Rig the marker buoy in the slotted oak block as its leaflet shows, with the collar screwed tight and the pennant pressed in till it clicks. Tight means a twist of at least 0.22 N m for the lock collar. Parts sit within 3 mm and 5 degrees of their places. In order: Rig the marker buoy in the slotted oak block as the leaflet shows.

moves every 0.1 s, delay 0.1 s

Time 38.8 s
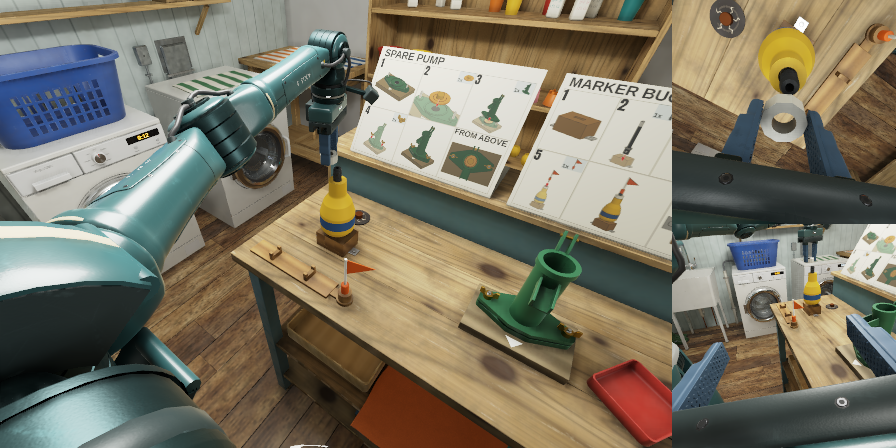C539 R593567247437507577576485564110e576599164 L498581412501600499472499404039e463539347 E536540

L508503497
L505505498
L503505499
L501506500
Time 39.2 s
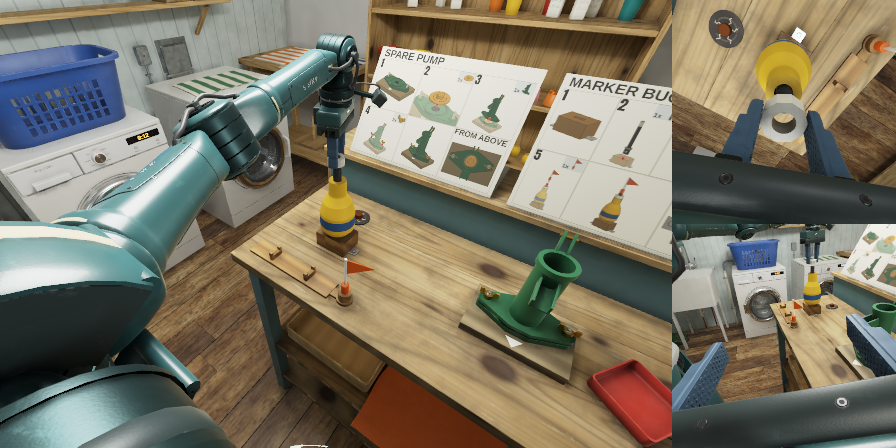C539 R593567247437507577576485564110e576599164 L502582410502600499472500404039e464540347 E536540

L500506500
L500507500
L500506500
L500505500
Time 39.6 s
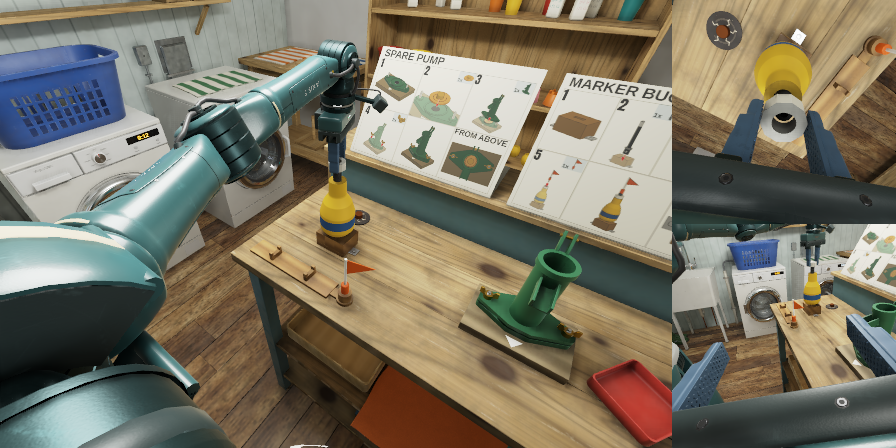C539 R593567247437507577576485564110e576599164 L502585410502600499472500404039e464542347 E536540

L500503500
hold
hold
hold
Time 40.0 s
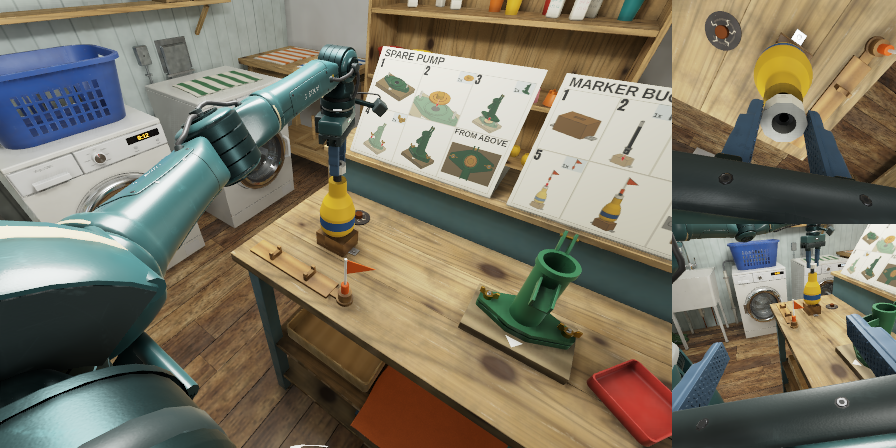C539 R593567247437507577576485564110e576599164 L502586410502600499472500404039e464542347 E536540

L500502500
L500503500500496500500
L500503500500478500500
L500501500500459500500
L500500500500450500500
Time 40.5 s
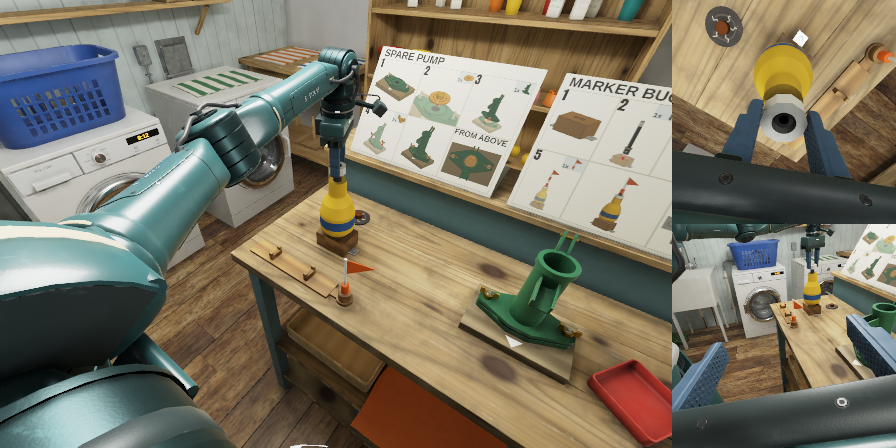C539 R593567247437507577576485564110e576599164 L502587410502600499494499400039e464543346 E536540

L500500500500448500500e503505500
L500500500500447500500
L500500500500447500500
L500499500500447500500
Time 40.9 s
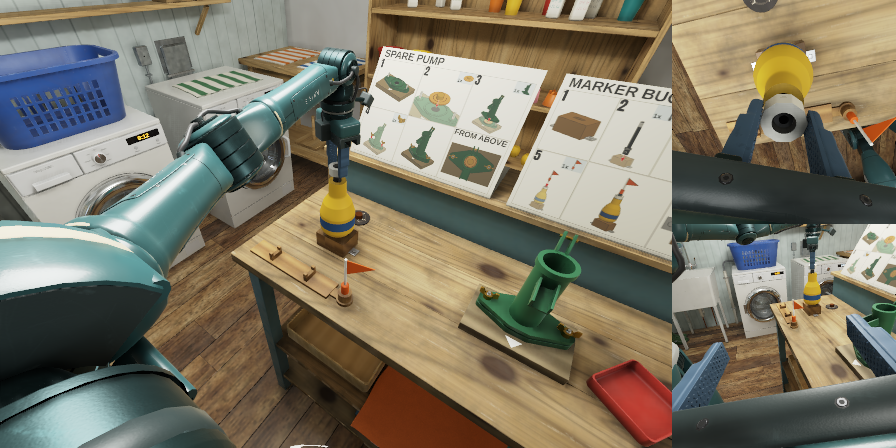C539 R593567247437507577576485564110e576599164 L502588410502600499565498424039e464545346 E536540

L500500500500447500500
L500500500500447500500
L500500500500448500500
L500500500500447500500
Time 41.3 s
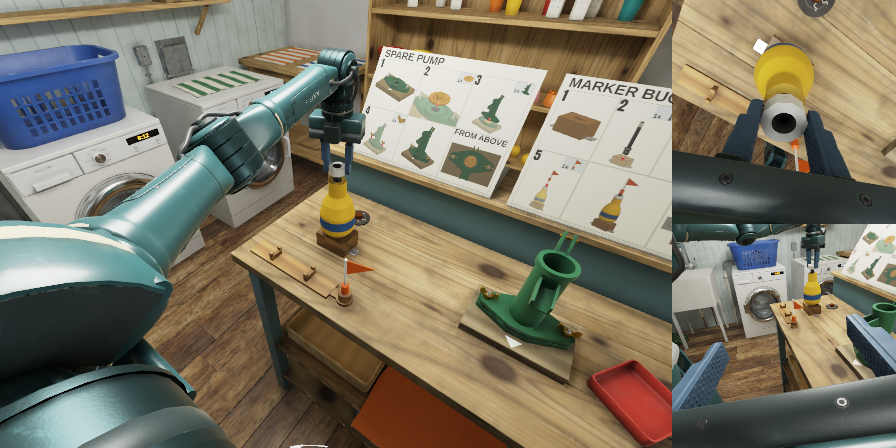C539 R593567247437507577576485564110e576599164 L502587410502600500600498493039e464545346 E536540

L501501500499451500500
L500505500499468500500
L500508500
L499508500
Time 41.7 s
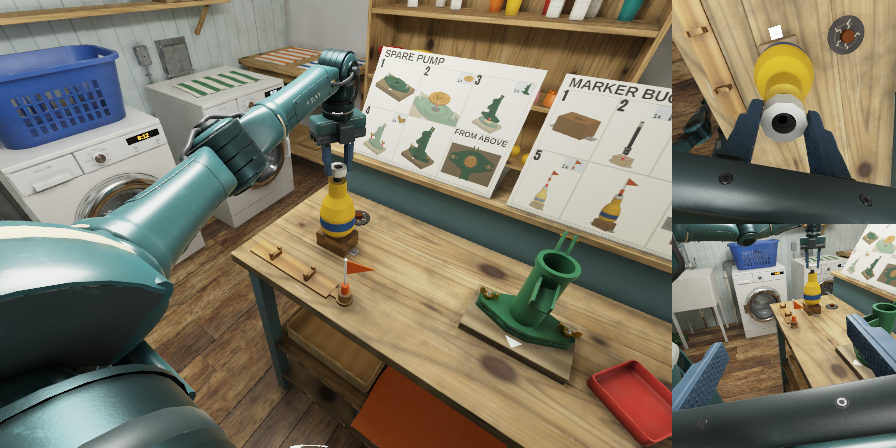C539 R593567247437507577576485564110e576599164 L502589410502600499588499548039e465546346 E536540

L500505500501504500500
L500503500501522500500
L500502500500542500500
L500502501500552500500
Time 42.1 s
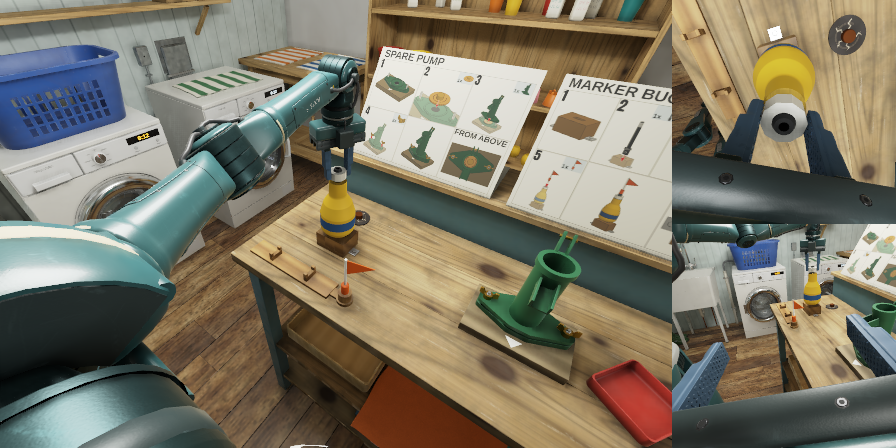C539 R593567247437507577576485564110e576599164 L502590410502600500593498536039e464547346 E536540

L500502500500554500500
L500502500500555500500
L500502500500555500500
L500502500500555500500
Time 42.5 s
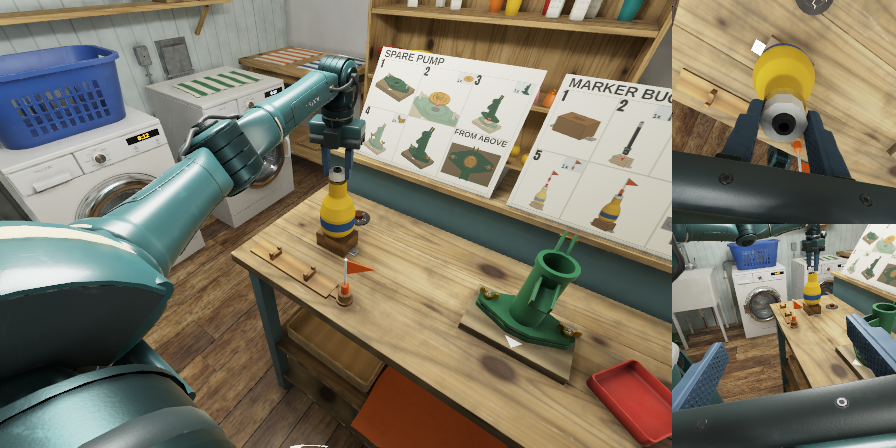C539 R593567247437507577576485564110e576599164 L502590410502600499588498452039e464546346 E536540

L500502500500555500500
L500501501500555500500e502502499
L499501501500555500500
L500501500500555500500
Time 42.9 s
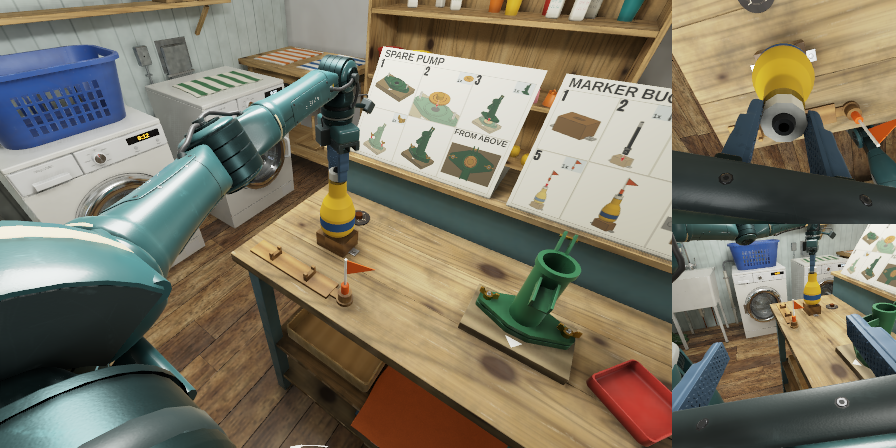C539 R593567247437507577576485564110e576599164 L502590410502600499526498404039e464545346 E536540

L500501500501555500500
L500501500501554500500
L500501501500554500500
L500501501500554500500
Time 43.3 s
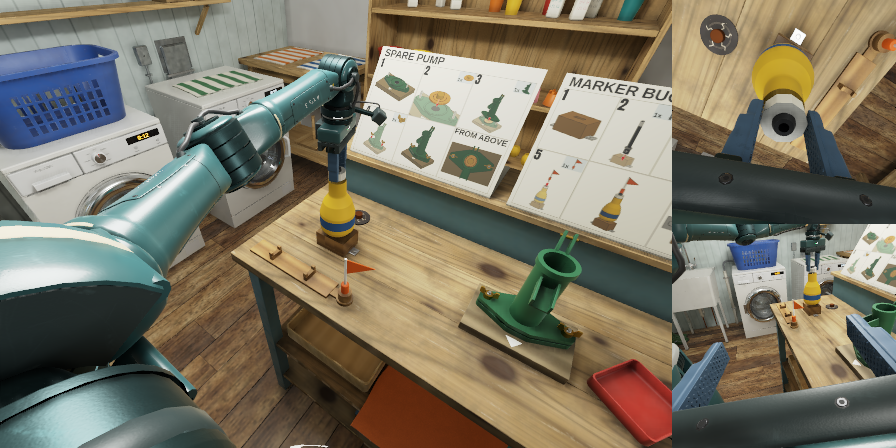C539 R593567247437507577576485564110e576599164 L502590410502600499449500414039e464544346 E536540

L500501501500554500500
L500501501500555500500
L500501501500554500500
L500501500501554500500
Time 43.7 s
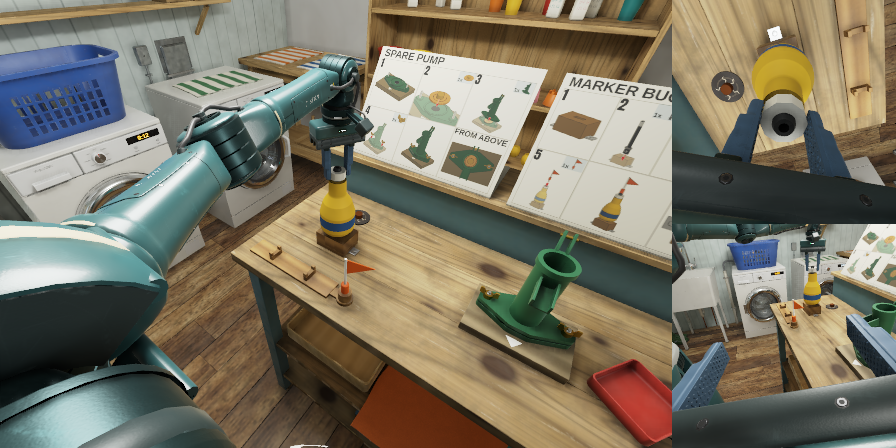C539 R593567247437507577576485564110e576599164 L502590411502600499405501468039e464543347 E536540

L500500500501550500500
L500500501500532500500
L500500501
hold
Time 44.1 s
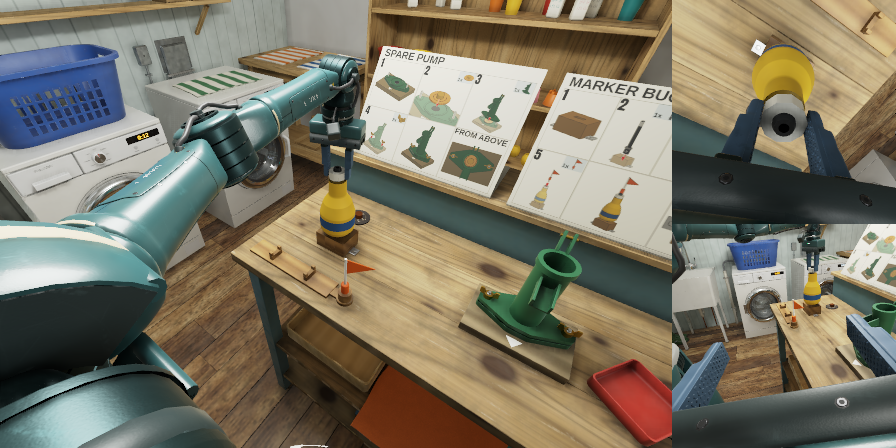C539 R593567247437507577576485564110e576599164 L502590410501600499406502533039e463543347 E536540

hold
hold
hold
L500500500500500500511
hold
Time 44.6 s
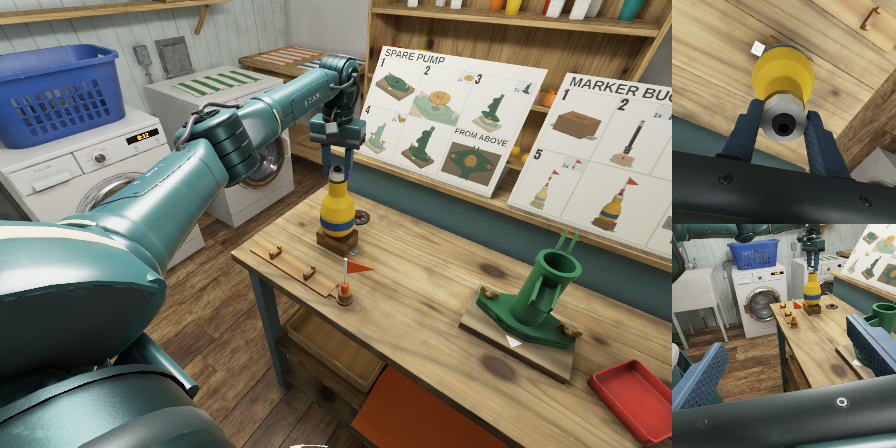C539 R593567247437507577576485564110e576599164 L502590410501600499406502534039e463543347 E536540

hold
hold
L500500500500488500500
L500500500500467500500
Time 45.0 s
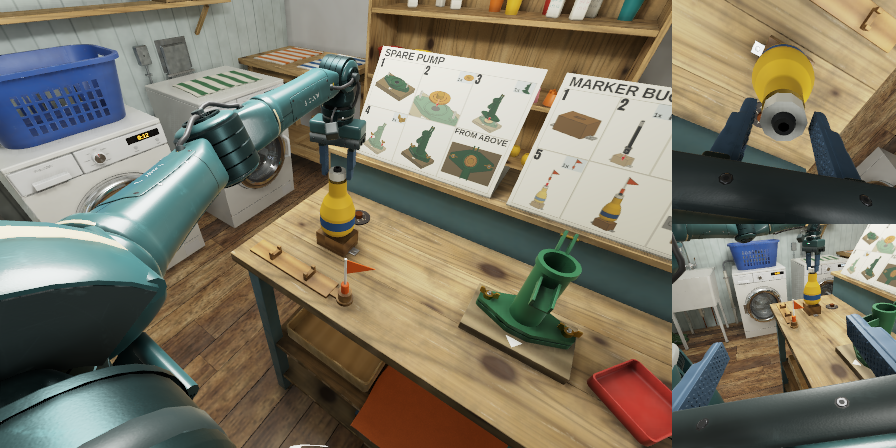C539 R593567247437507577576485564110e576599164 L502590410501600499404502528050e463543346 E536540

L500500500500453500500
L500500500500448500500
L500500500500447500500
L500500500500447500500
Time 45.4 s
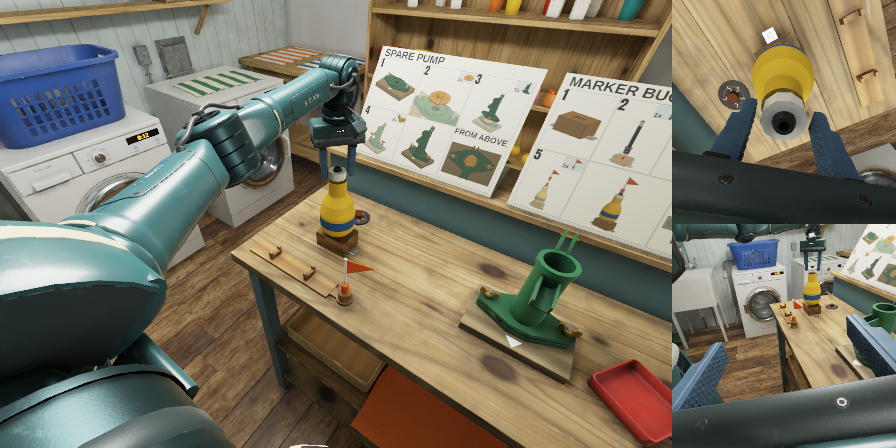C539 R593567247437507577576485564110e576599164 L502590410501600499410501456050e464543346 E536540

L500500500500448500500
L500500500500448500500e501504499
L500501500500447500500
L500501500500447500500
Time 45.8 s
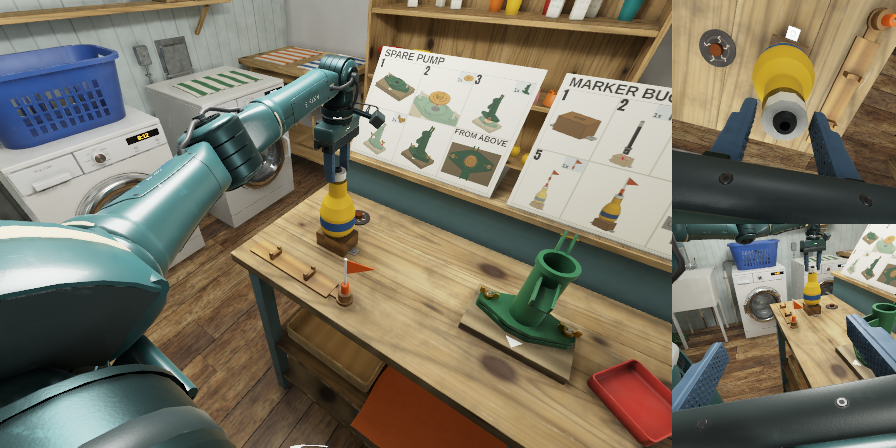C539 R593567247437507577576485564110e576599164 L502591410502600499467499406050e464545346 E536540

L500500500500447500500
L501499500500447500500
L500500500500447500500
L500500500500447500500
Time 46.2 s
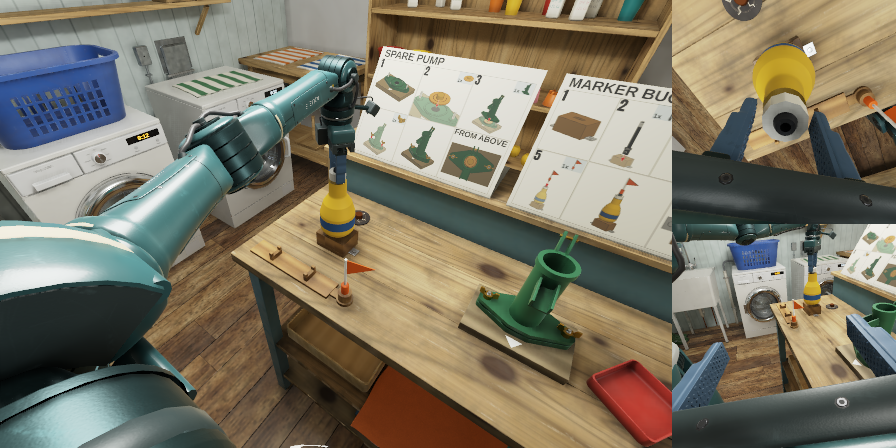C539 R593567247437507577576485564110e576599164 L502591411502600499534498406050e464545346 E536540

L500500500500447500500
L500500500500448500500
L500501500500448500500
L500500500500447500500
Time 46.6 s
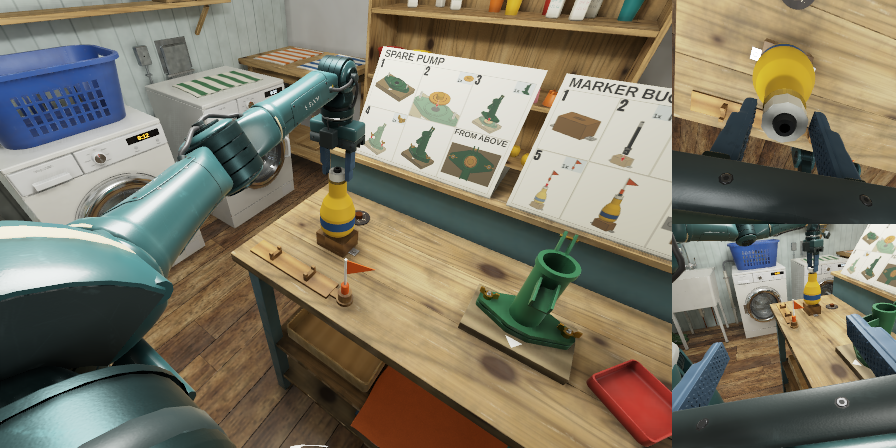C539 R593567247437507577576485564110e576599164 L502591411503600499594497467050e464546346 E536540

L500500500500446500500e503505500
L500500500500446500500
L500501500500447500500
L500500500500447500500
